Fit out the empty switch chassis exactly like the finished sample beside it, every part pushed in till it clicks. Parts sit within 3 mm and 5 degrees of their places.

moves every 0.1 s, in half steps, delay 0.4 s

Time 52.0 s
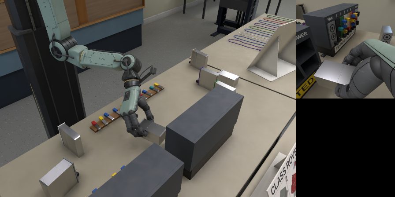C537 R501663419549580467445499416047t519522649i530588650m508588649r486551567e406620501

hold
hold
R512496487502498499500
R524496473503498497500
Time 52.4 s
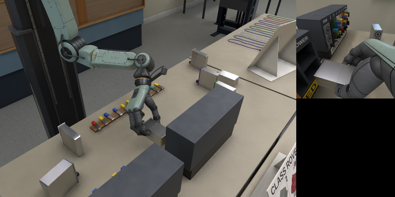C537 R505662418544580460433499426047t519522649i530588650m508588649r486551567e417618497

R525496472
R517498482502498499500
R514494488
R510496492
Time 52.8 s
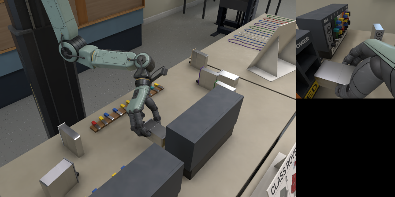C537 R506662416545580461433501425047t519522649i530588650m508588649r486551567e418618496

hold
R502498499
hold
hold
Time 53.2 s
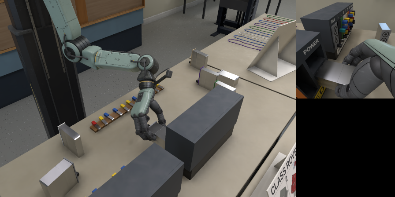C537 R510661412545581462434502425047t519522649i530588650m508588649r486551567e423617494

R513498488
R525498477
R531496470
R530498473
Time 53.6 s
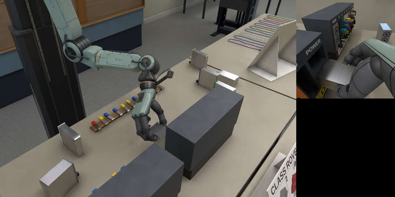C537 R511661412545581462434502425047t519522649i530588650m508588649r486551567e424617493

R517498484
hold
R498496501
hold
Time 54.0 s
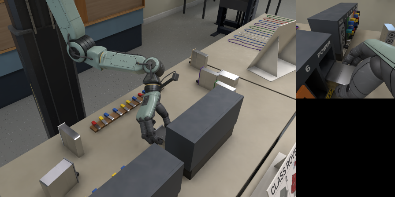C537 R517662406545581462434502425047t519522649i530588650m508588649r486551567e429615490

R500498500t504532492i499484497m500485496
Rt501511498i500495499m500495499
Rt500499500i500501500m499500500
Rm500501500
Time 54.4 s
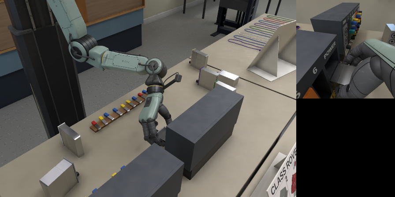C537 R518662405545581462434502425047t519522649i530588650m508588649r486551567e432614489

Ri500501500
Rt501500500i500501500m500501500
Rt501498500i500503500m500503500
Rt501494500i500506500m500507500r500499503
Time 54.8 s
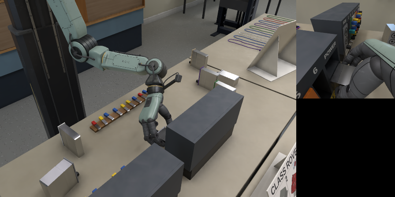C537 R518662405545581462434502425051t518519649i531589650m507590650r486551567e432614489

Rt501493500i500508500m500508500r500498507
Rt500496500i500505500r500498509
Rt500499500m501501500r500499507
Rt500501500r500500505
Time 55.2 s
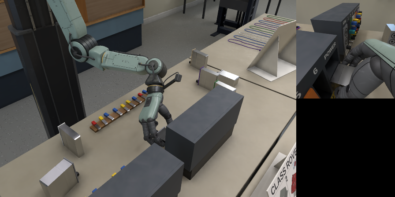C537 R518661405546581462434502425055t519518649i531592650m507592650r486551567e432614489

R497500503r500500503
R478500520t500501500
R459500536
R449500545
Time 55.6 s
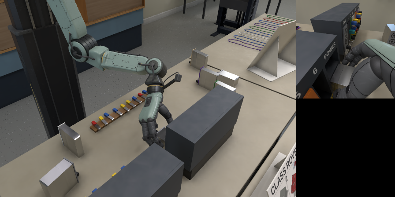C537 R518661405546581462434502425066t519513649i531598650m508599650r486549577e432614489

R452500546
R463504547497502499500
R482508551495502498500
R511514549494502496500
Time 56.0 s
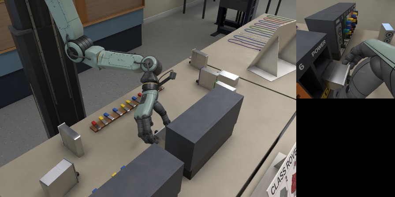C537 R512661411546581462434502425065t520513649i531598650m508598650r486549579e426616492

R537516539493502494500
R552510505
R551504473
R547500461500498500500
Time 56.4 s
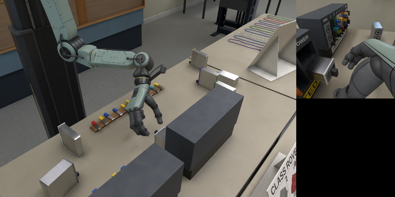C537 R506662421546579459433501425065t520514649i531598650m508598650r486549579e416618497

R538500465
R525500477
R516498487
R513498490
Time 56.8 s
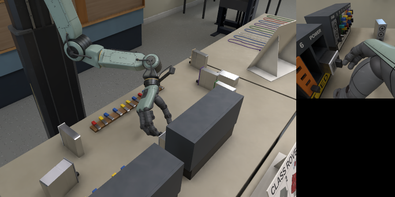C537 R516664421548577457433500426065t520514649i531598650m508598650r486549579e424617496

R513500488i501499499
R514500488
R518500486i503499500
R518500486
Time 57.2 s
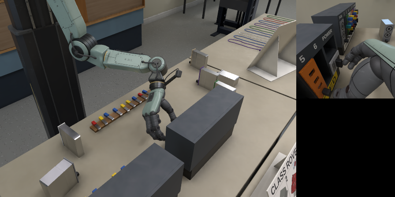C537 R521664416548577457433500426066t520514649i530599650m508598650r486549579e431615493

R517500489
Ri504500501
hold
Ri505500501
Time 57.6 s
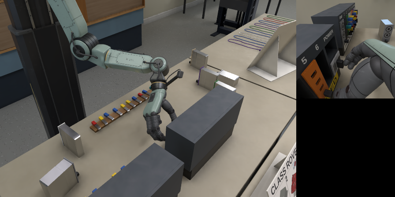C537 R522664415547577456432500427065t520514649i528598649m508598650r486549579e433614492

hold
Ri506501502
R518500486
R522500485i507501501
hold
Ri508502501
Ri508501501
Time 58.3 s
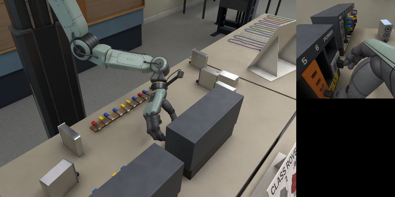C537 R522664415546577456431500428065t520514649i528597650m508598650r486549579e433614492

Ri509501501
Ri509502500
hold
R517500489t500502500i504499500m500498500
R487498512t500501500i501500500m500499500
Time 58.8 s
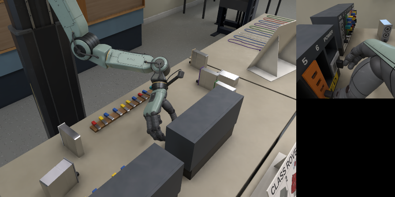C537 R522664415546577455431500428065t520514649i529597650m508598650r486549579e434614492

R455498533499488503500t500509499i500496500m500496499r500500499
R434496525498482512500t501518498i498490499m499492498r500500496
R432490502497476519500t502526495i498486498m499487497
R438490480497474525500t500495501i500502501m500502501r500500502
R449492469495474526500t499486502i501507501
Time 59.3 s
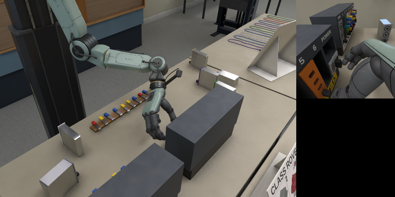C537 R520664417547577456432500427063t520515649i532598650m508597650r486549579e431615493

R454492467495474526500
R452492468495476526500
R450490468495476526500
R451488470495476524500
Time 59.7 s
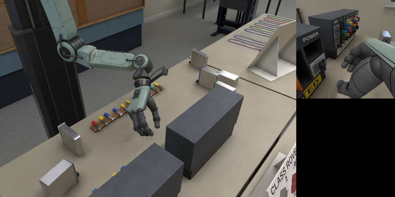C537 R505662417542583463447489416043t520528648i530590650m508590649r486549578e416618497

R453490470495476524500
R453492469495474526500
R455490469495474526500
R453490470495476526500
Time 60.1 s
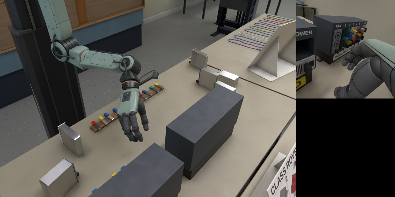C537 R495660410532589468467478408058t520518649i531595650m508595650r486549580e408619499

R453490470495476524500
R453490470496476523500
R453492470497476525500
R453492470495474526500
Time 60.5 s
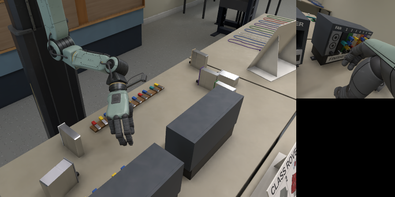C537 R484659403520593470491472405058t520518649i531595650m508595650r486549580e403620502

R453492470495474526500
R453490470495476526500
R453490470495476526500
R453492470495474526500
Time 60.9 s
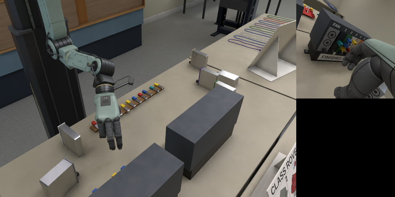C537 R473657396509595471515470406058t520518649i531595650m508595650r486549580e401620503

R453492470495474526500
R454492471495476526500
R454492471495476526500
R454494471497476525500
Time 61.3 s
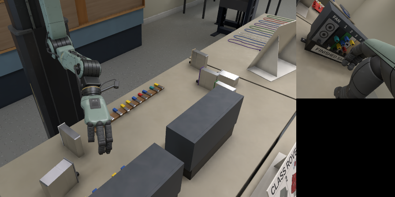C537 R462655390496595468538472412058t520518649i531595650m508595650r486549580e401620504

R453494470497474525500
R453492470495474526500
R452492472495476526500
R452492472497476525500
